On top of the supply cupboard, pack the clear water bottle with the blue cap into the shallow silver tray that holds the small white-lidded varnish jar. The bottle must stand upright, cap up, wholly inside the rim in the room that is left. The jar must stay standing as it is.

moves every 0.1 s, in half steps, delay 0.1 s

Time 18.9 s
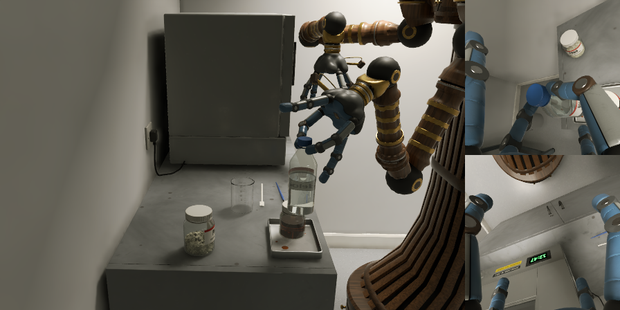C518 R593582652499600498407499464196t500390679i609500679m500609679r391500679e592528755 L548580498428557460452499587022t500521678i622500675m500479678r384500677e643626565

L503546500
L503558503499500498500
L504566505
L504562505
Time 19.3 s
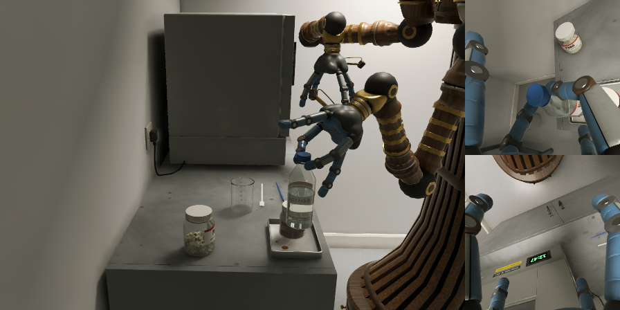C518 R594582652499600498407499464196t500390679i609500679m500609679r391500679e592528755 L548592498428557460451500587022t500521678i622500675m500479678r384500677e657630566

L503552503
L501540502
L503532500
L503520500
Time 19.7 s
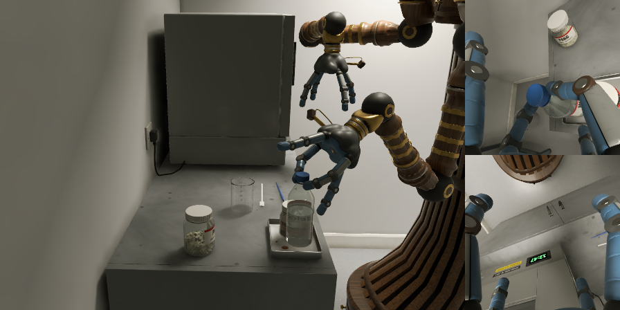C518 R594582652499600498407499464196t500390679i609500679m500609679r391500679e592528755 L548603498428557460451500587022t500521678i622500675m500479678r384500677e667631565

L503510500
hold
hold
L504500502t500487493i505500497m501521488
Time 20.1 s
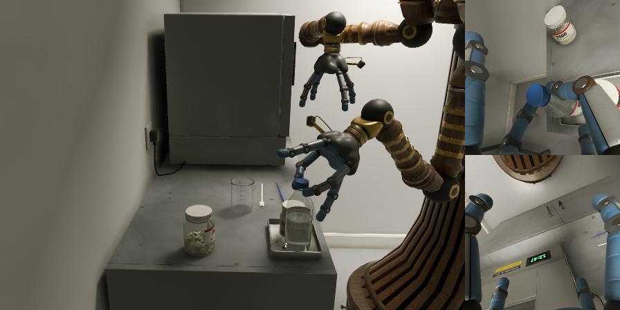C518 R594582652499600498407499464196t500390679i609500679m500609679r391500679e592528755 L548605498428557460452500587022t500521678i622500675m500479678r384500677e669632565

L504498502t500496498i502500499m500508497
Lt500501500i500500501m500499500
L506498500t500501500m500499500
L506496500t500501499m500498499
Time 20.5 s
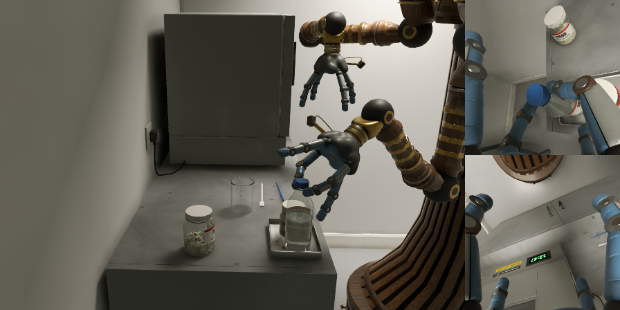C518 R594582652499600498407499464196t500390679i609500679m500609679r391500679e592528755 L548605498428557460452500587026t500523678i623500675m500478679r384500677e669632565

L506496500t500502499m500498499
L510492505t500506500i508500495m500493500r490500495
L518484509t500514501i509500494m500487500r483500490
L526472509500502500500t500519501i515500489m500484501r483500490
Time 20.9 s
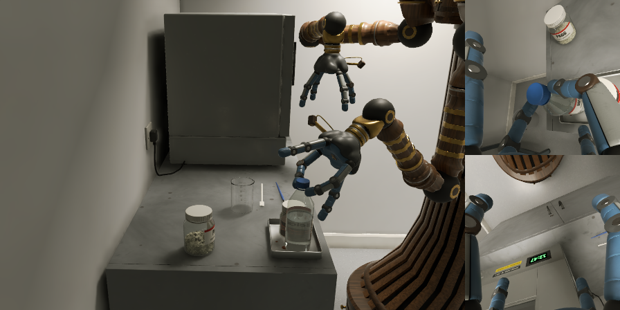C518 R593582652499600498407499464196t500390679i609500679m500609679r391500679e592528755 L550604499428557460451500587035t500527678i626500673m500473679r379500675e670632565

L533464508500506500500t500518500i509500493m500482500r484500489
L539448506500516500500t500516500i516500488m500482500r486500489
L543436498500524500500t500516500i513500490m500482500r490500492
L536434487500526500500t500517500m500482500r493500495
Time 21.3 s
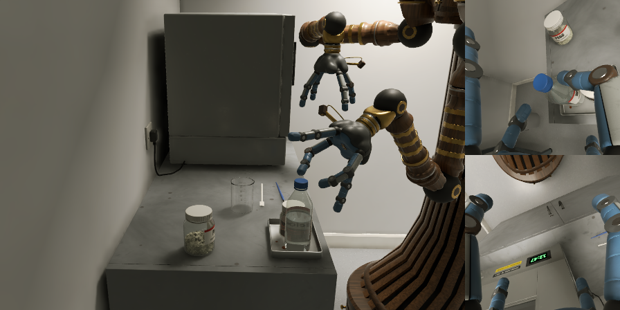C518 R594582652499600498407499464196t500390679i609500679m500609679r391500679e592528755 L557595501425557466459500591078t500550679i636500666m500452679r359500662e667631564

L527440482500524500500t500512500m500486500
L520452483500518500500i503500497r499500499
L514464486500514500500
L509478492i502500498
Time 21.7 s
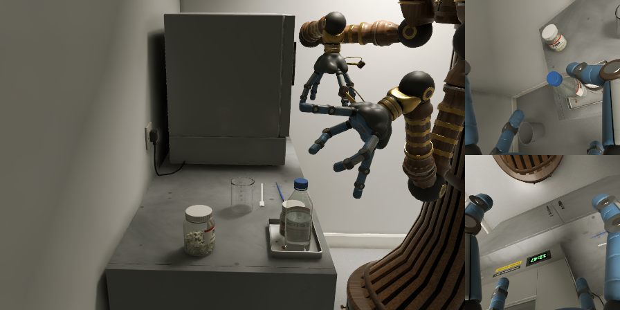C518 R593582652499600498407499464196t500390679i609500679m500609679r391500679e592528755 L562583498421557478474501597108t500564679i644500659m500437679r356500659e653628560

Lr497500497
hold
hold
Lr496500496
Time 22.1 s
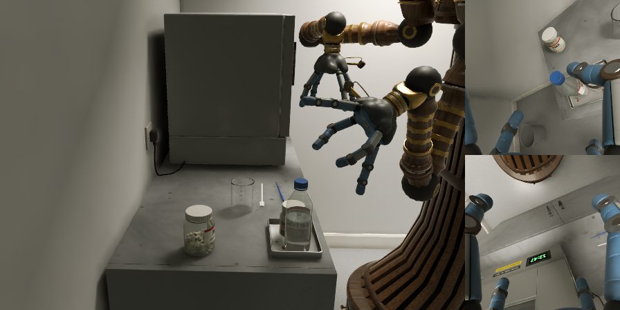C518 R594582652499600498407499464196t500390679i609500679m500609679r391500679e592528755 L563582497420557480476501597109t500565679i646500658m500436679r357500660e651628560

hold
hold
hold
hold
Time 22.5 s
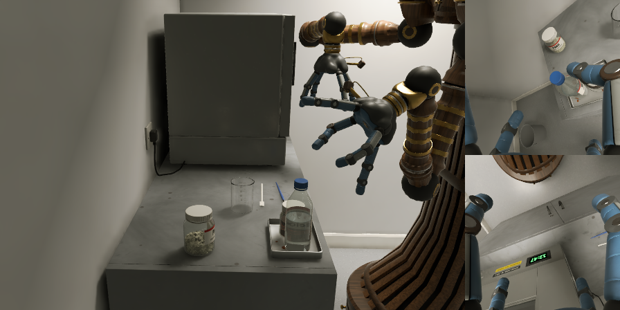C518 R593582652499600498407499464196t500390679i609500679m500609679r391500679e592528755 L563582497420557480476501597109t500565679i646500658m500436679r357500660e651628560

hold
hold
hold
hold
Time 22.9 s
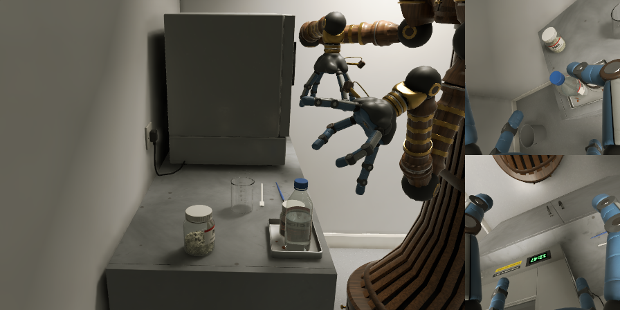C518 R594582652499600498407499464196t500390679i609500679m500609679r391500679e592528755 L563582497420557480476501597109t500565679i646500658m500436679r357500660e651628560

done
